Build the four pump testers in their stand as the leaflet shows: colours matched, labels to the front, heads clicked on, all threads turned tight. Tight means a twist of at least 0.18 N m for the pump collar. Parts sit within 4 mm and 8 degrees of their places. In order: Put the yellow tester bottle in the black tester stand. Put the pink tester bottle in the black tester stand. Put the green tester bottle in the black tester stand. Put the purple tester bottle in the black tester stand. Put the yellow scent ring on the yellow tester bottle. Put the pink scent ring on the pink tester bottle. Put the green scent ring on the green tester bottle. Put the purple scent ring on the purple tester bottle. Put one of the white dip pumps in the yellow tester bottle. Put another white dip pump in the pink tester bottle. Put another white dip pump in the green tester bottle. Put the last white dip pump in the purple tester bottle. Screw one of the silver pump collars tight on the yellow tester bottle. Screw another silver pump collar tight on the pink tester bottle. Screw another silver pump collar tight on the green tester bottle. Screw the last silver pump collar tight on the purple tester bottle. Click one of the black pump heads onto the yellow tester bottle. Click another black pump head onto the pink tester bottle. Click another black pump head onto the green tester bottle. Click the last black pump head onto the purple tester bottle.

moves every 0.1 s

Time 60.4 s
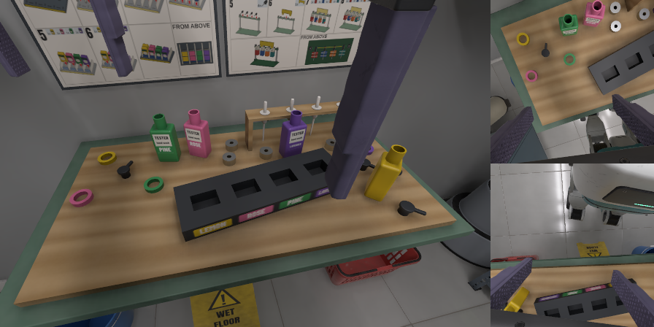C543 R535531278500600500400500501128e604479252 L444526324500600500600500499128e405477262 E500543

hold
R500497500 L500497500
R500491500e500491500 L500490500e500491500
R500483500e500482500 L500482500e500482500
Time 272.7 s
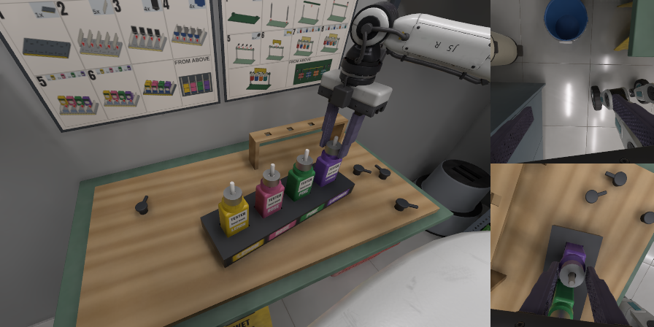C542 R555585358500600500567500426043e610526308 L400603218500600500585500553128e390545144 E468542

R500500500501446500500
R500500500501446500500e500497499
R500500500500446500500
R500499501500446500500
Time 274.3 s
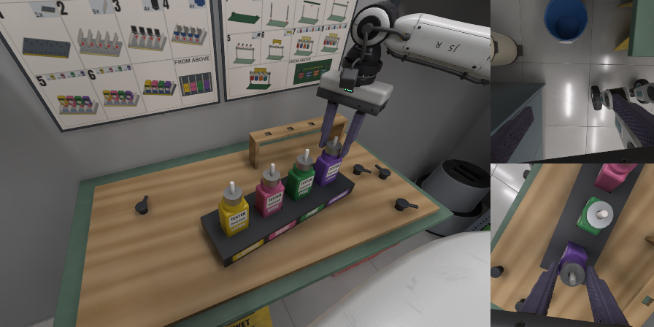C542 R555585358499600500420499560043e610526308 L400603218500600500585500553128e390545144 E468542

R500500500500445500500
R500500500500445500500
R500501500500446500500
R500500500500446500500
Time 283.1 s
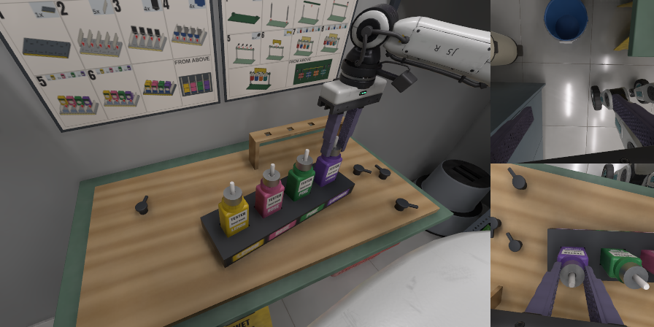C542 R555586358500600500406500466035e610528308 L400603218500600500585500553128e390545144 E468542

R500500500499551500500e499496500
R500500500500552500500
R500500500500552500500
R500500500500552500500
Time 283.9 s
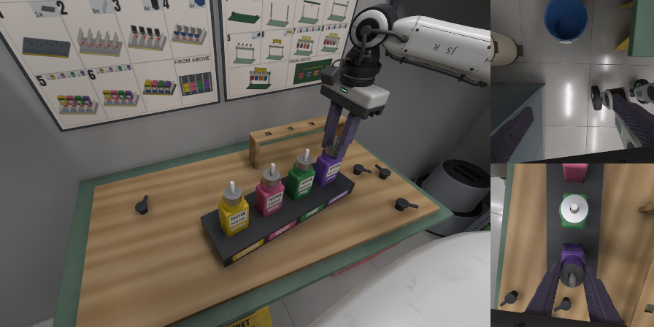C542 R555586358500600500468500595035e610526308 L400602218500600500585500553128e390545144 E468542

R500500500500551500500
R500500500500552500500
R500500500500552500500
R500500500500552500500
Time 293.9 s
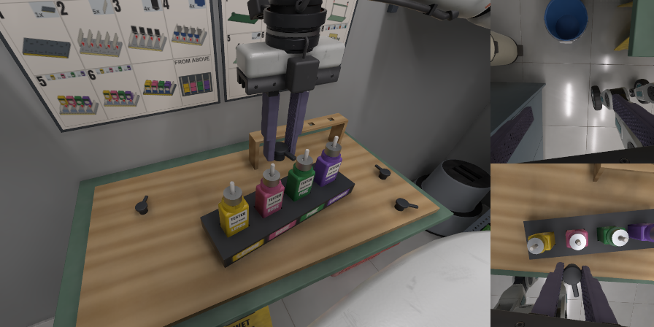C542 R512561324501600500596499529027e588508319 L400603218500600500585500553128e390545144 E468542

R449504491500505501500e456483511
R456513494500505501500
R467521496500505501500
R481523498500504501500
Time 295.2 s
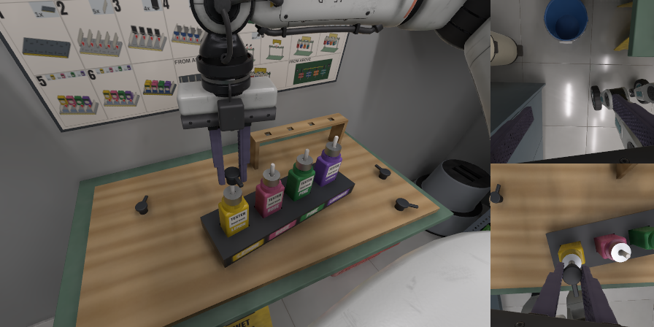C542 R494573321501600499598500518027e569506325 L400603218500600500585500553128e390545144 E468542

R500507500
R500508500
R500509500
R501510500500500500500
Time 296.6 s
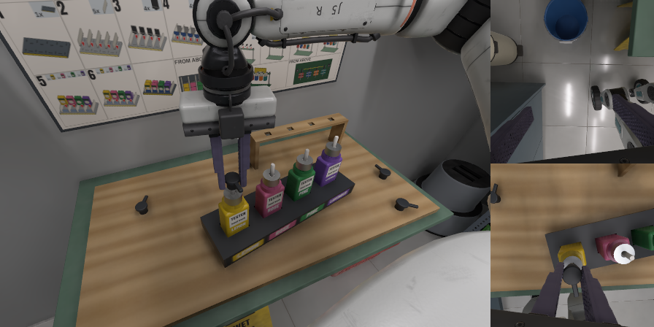C542 R494576322500600500599500517027e569507326 L400602218500600500585500553128e390545144 E468542

hold
hold
hold
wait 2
R500489500
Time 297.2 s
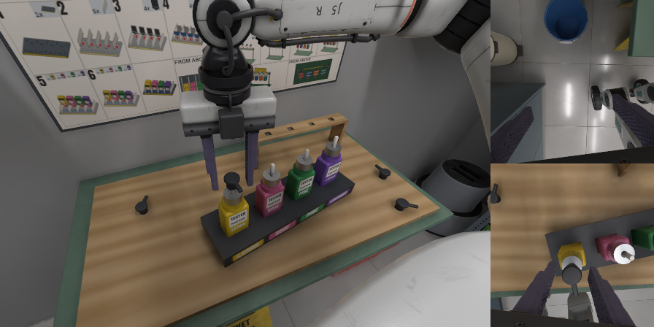C542 R494576321500600499599500517052e569507326 L400603218500600500585500553128e390545144 E468542

R501478500500499500500
R507472501500495500500
R517471503500492500500e515491492
R532480506500490500500
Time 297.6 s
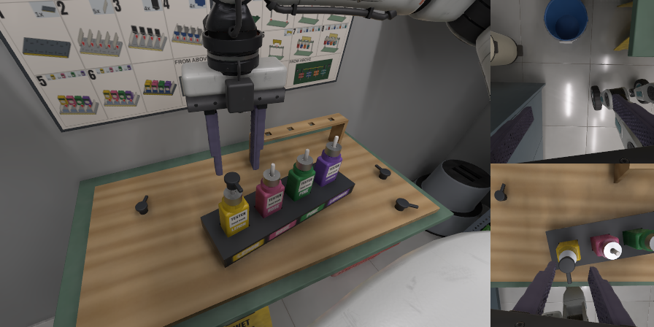C542 R498564322500600500597500524052e573504323 L400603218500600500585500553128e391545144 E468542

R544493508500488500500
R550505509500488500500
R550512509500489499500
R549516509500489499500
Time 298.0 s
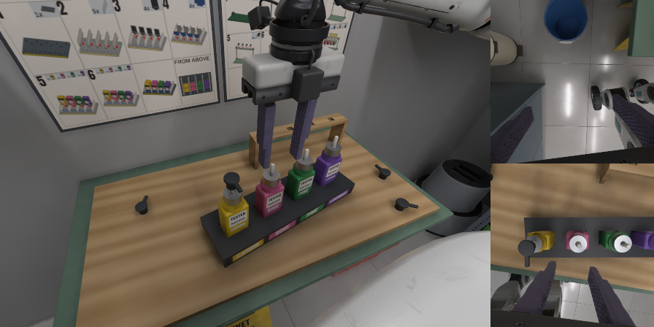C542 R519565326499600500591501540052e592512318 L400603218500600500585500553128e390545144 E468542

R549518509500488499500
R549519508500488499500
R548520508500488499500
R547521509500488499500
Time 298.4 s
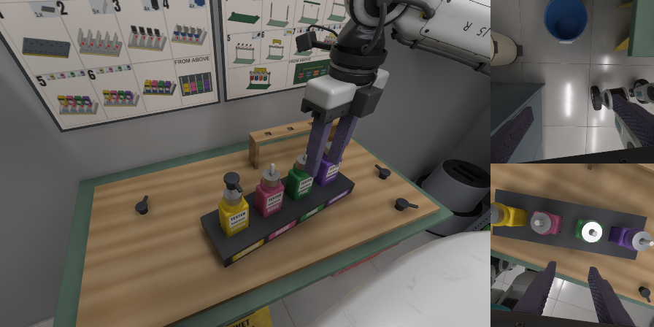C542 R538572329499600500584501554052e610526308 L400603218500600500585500553128e390545144 E468542

R547522509500488499500
R547522509500489499500
R548522508500489499500
R547521508501488500500e517527467
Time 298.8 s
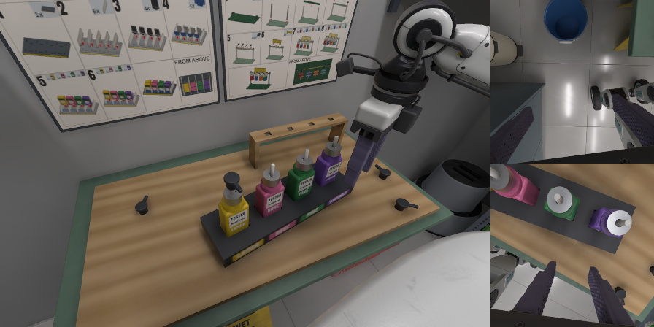C542 R561583333500600499571501570052e621538294 L400603218500600500585500553128e390545144 E468542

R547521509501488500500
R547522509500488499500e512515470
R547523508500488499500e510504472
R547522509501488499500e510498472
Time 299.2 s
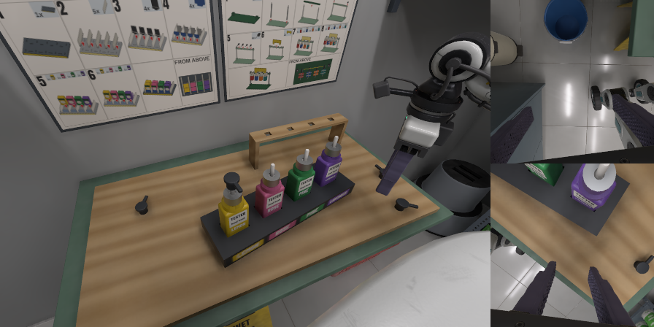C542 R582593337499600499557501582052e627546280 L400603218500600500585500553128e390545144 E468542

R546522509501488499500e508495476
R540523508500488500500e505499482
R532524506500489500500
R520522504501490499500
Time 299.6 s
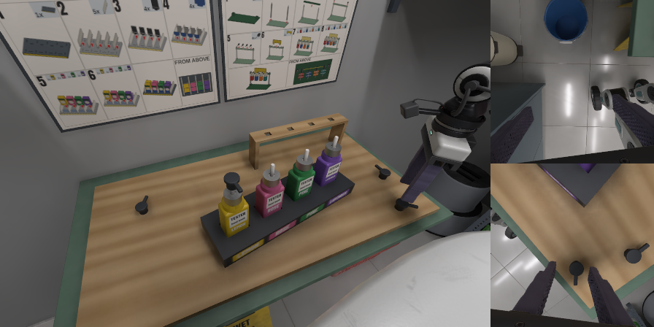C542 R598602340499600499544501590052e629545272 L400603218500600500585500553128e390545144 E468542

R510518502501491499500
R503510501501494500500
hold
hold
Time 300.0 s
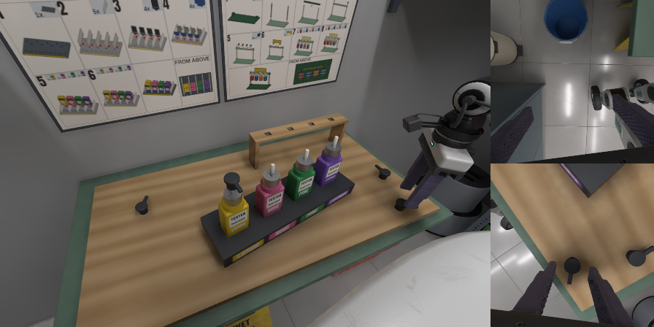C542 R603609340500600500533500594052e629545270 L400603218500600500585500553128e390545144 E468542

hold
hold
R499508500
R499517500
R500519501
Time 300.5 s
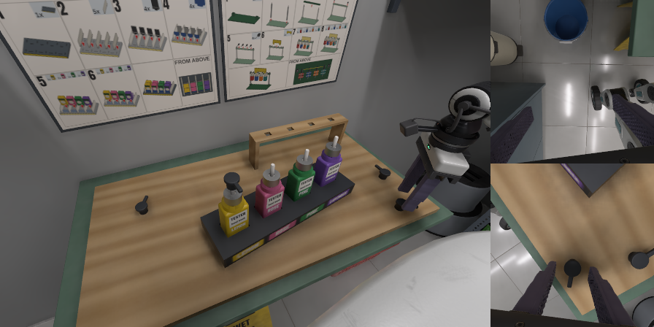C542 R602612340500600500534500594052e630545270 L400603218500600500585500553128e390545144 E468542

R500517501e499501503
R500513500500500500500e499503502
R500509500
R500505500
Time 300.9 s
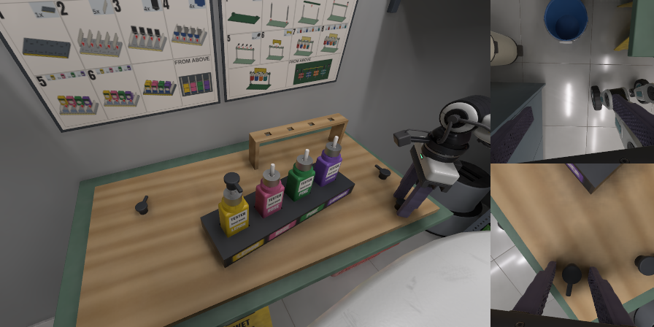C542 R602618341500600500534500594052e629545271 L400603218500600500585500553128e390545144 E468542

hold
hold
R500499500500500500462
hold
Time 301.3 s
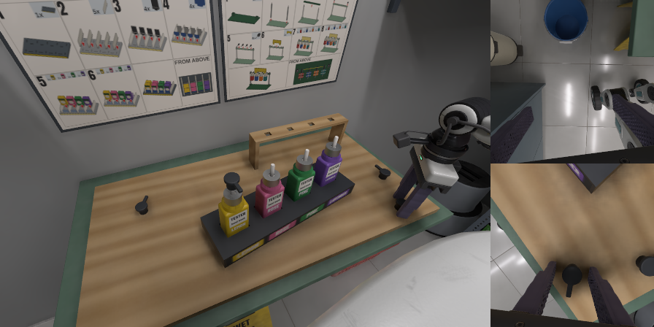C542 R602618341500600500534500594052e629545271 L400603218500600500585500553128e390545144 E468542

hold
hold
hold
hold
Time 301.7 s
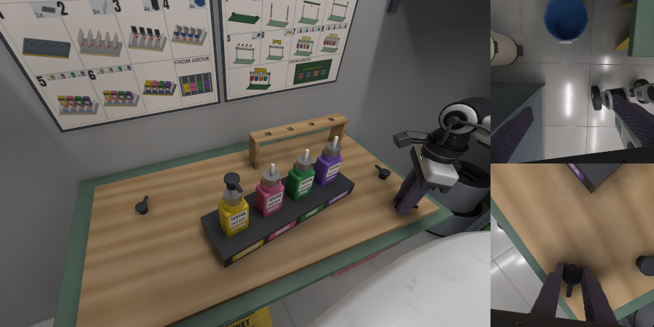C542 R602618341500600500534500594028e629545271 L400603218500600500585500553128e390545144 E468542

hold
hold
R499490500500502500500
R497479500500504500500
R488471498500506500500
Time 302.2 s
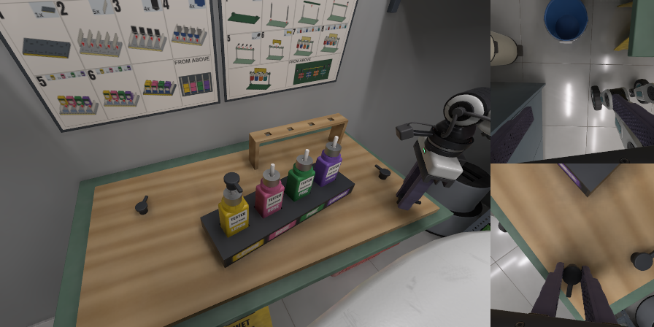C542 R601612340500600500538500593027e629545271 L400603218500600500585500553128e390545144 E468542

R477466498499509500500e498500510
R467466498499511499500e496498518
R460468497500511500500e494496522
R456471497500511500500e493493525
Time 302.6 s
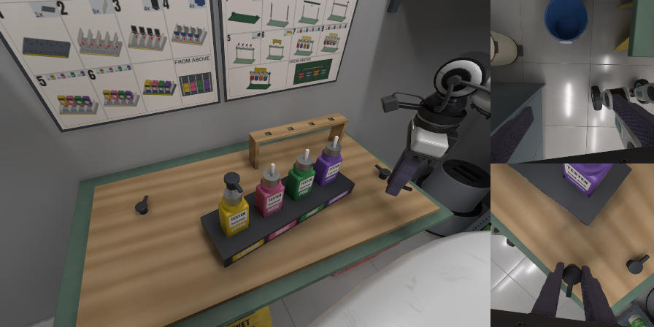C542 R586597339500600501552499585027e628544277 L400603218500600500585500553128e390545144 E468542

R454473496499511501500e490491530
R453475496499511501500
R453476496500511500500
R453476497500511500500
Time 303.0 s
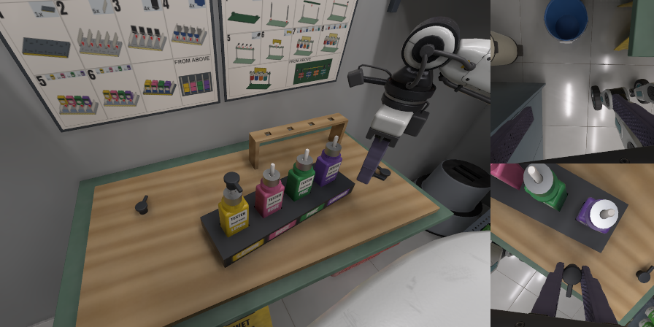C542 R565586338501600500566499575027e623538291 L400602218500600500585500553128e390545144 E468542

R453476497500511501500
R453476496499511501500
R453475496499511501500
R452476497500511501500
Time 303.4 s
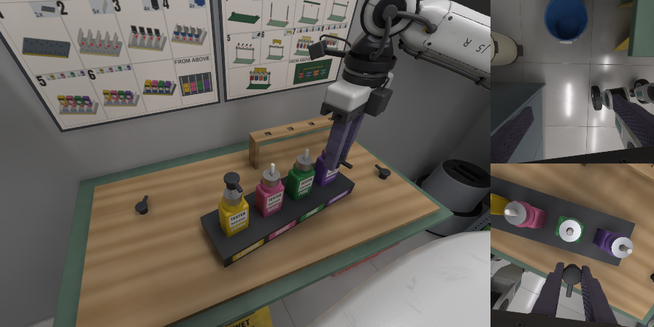C542 R544575336500600500577500563027e612530306 L400602218500600500585500553128e390545144 E468542

R452477497500510500500e467476529
R452479496500508500500
R452482496501506501500
R455492497500504501500
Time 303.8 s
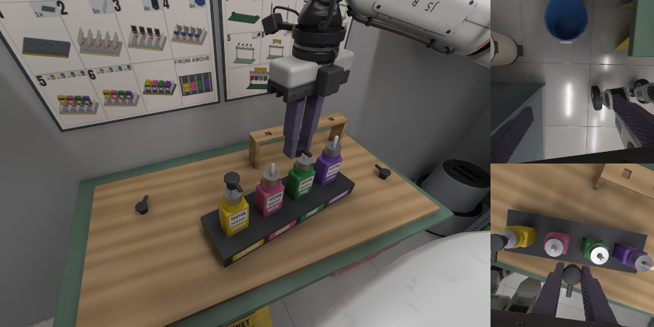C542 R523567335501600500584499554027e596520319 L400602218500600500585500553128e390545144 E468542

R462502497
R477512498
R491516500
R499511500
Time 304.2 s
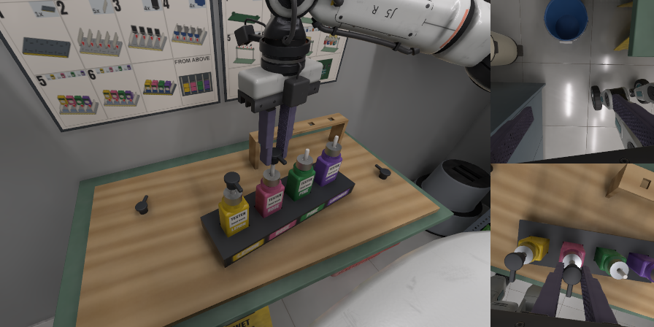C542 R514571334500600499584500554027e587519323 L400602218500600500585500553128e390545144 E468542

hold
hold
R500500500
hold
R500502500
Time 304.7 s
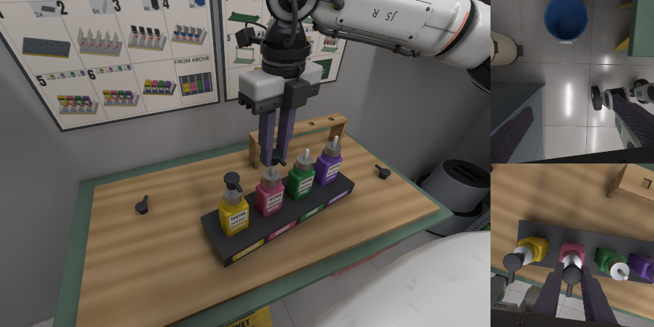C542 R514572334500600500584500554027e587519323 L400602218500600500585500553128e390545144 E468542

R501504500501500500500
R501505500
R500506500
R500508500
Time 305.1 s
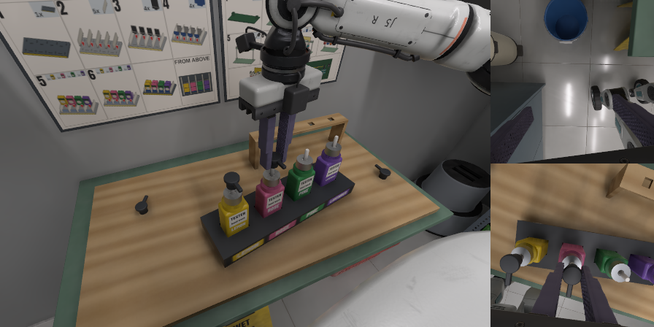C542 R514574334500600501584500554027e588520323 L400602218500600500585500553128e390545144 E468542

R500509500
R500511500
R501512500
hold
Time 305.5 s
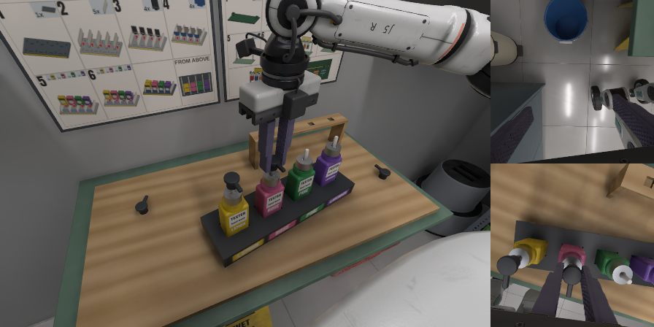C542 R514576334500600501584500554027e588521324 L400603218500600500585500553128e390545145 E468542

hold
R500504500
R500501500
hold
R501500500
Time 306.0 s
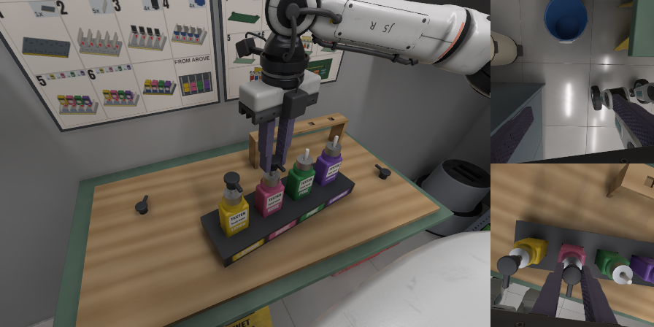C542 R514576334500600501584500554027e588521323 L400602218500600500585500553128e390545144 E468542

hold
R500500500
R500500500500500500525
hold
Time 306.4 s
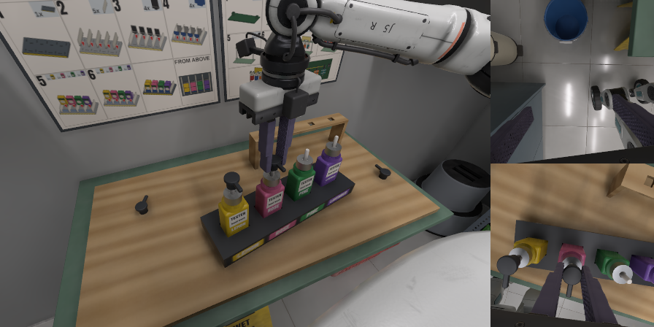C542 R515576334500600500584500554027e588521323 L400602218500600500585500553128e390545144 E468542

hold
hold
hold
hold
R500491500e499493499
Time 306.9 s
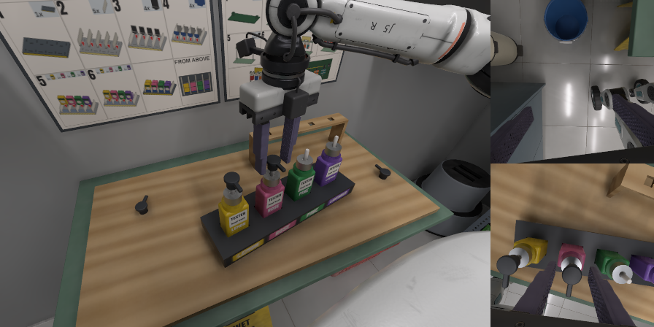C542 R515576334500600500584500554052e588521323 L400602218500600500585500553128e390545144 E468542

R501480500
R507473503
R516471506500501500500
R529479512
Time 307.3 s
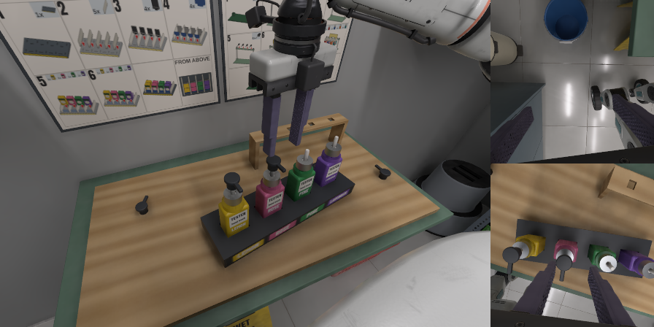C542 R518565335500600501585500553052e590518322 L400603218500600500585500553128e390545144 E468542

R540490516499502500500
R546499518
R547503519500501499500
R547506519501501499500
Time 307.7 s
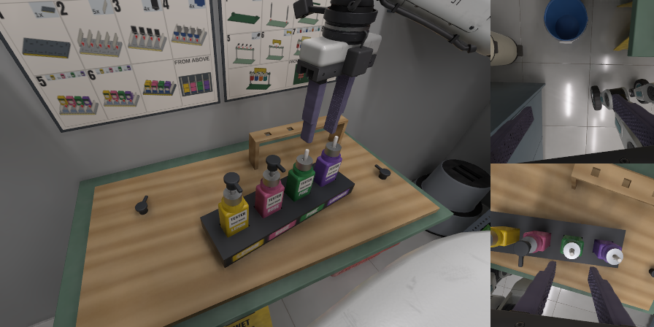C542 R540563344500600500586500551052e602523315 L400603218500600500585500553128e390545144 E468542

R547508518500502499500
R546510518
R546511518500501499500
R546512518501501500500
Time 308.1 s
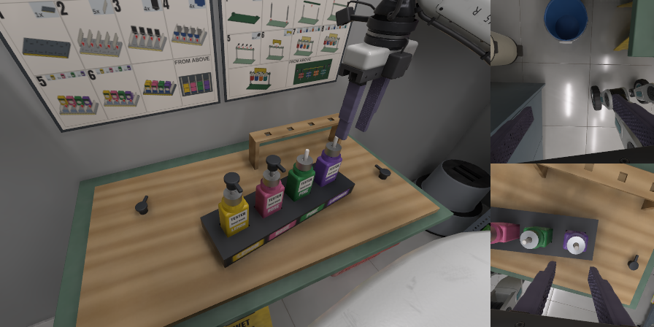C542 R561568352500600499587501549052e611529307 L400603218500600500585500553128e390545144 E468542

R545513518501502500500
R545515518
R544517518500501499500
R543520517500502499500
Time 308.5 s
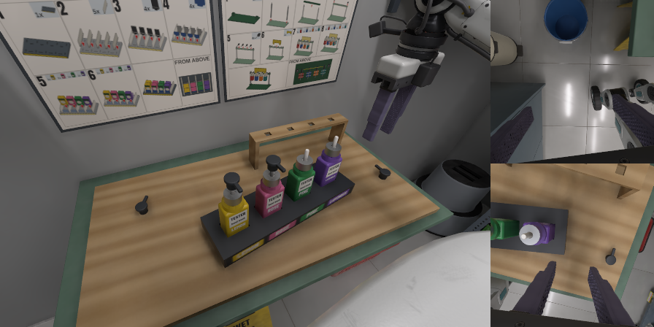C542 R578574359499600499588501548052e617533301 L400603218500600500585500553128e390545144 E468542

R541523516
R539527516501501499500
R536531515501501499500
R531536513501502499500
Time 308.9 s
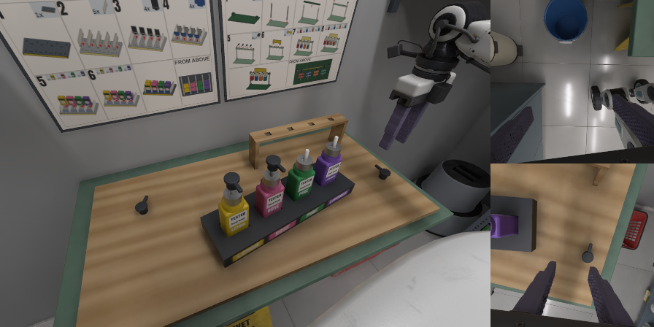C542 R597588366500600499589500545052e619535297 L400603218500600500585500553128e390545144 E468542

R526540510501502500500
R519539508
R511536505501501500500e501504499
R504529502e500504500
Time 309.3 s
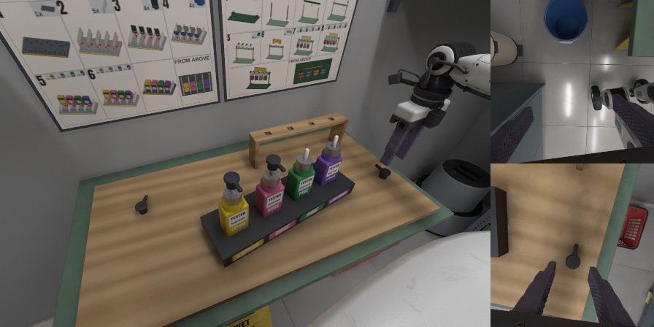C542 R605604369500600499590500544052e620536296 L400602218500600500585500553128e390544144 E468542

R501521501501501500500e500502500
R500511500e500500500
R500503500500501500500e500500500
Re500500500
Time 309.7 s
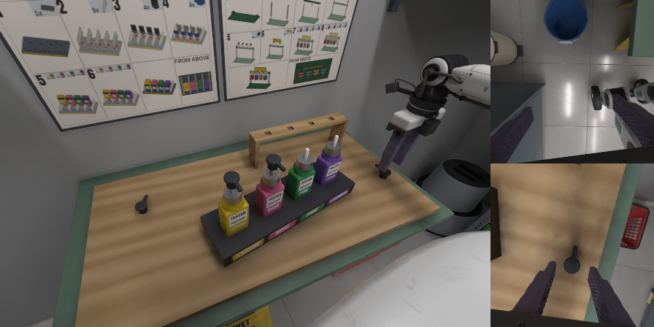C542 R605608369500600500590500543052e620536296 L400602218500600500585500553128e390545144 E468542

hold
hold
hold
R499508500
R499516500
